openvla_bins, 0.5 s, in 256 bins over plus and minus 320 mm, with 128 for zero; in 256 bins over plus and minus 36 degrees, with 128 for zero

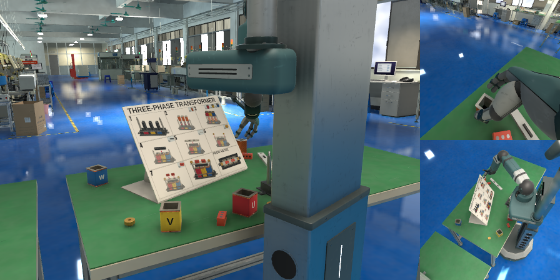R 148 -22 1531, -45 77 45, 68 -2 73, 59, tips 15 9 125, 21 83 126, 4 83 126. Base. Camera 416, -1 -97 -23

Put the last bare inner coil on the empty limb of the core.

129 137 130 129 128 129 117 128 130 128 128 124 128 128 124 128 128 128 128
